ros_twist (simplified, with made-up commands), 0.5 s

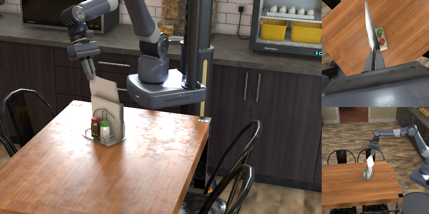R 492 409 207, -13 46 -88, 90 43 9, 7. Camera 1037 2112 846, -40 -83 -39, -91 42 3

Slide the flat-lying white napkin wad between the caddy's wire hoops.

twist: {linear: {x: -0.012, y: -0.006, z: -0.113}, angular: {x: 0.00, y: 0.00, z: 0.00}}
gripper: {position: 0.006}
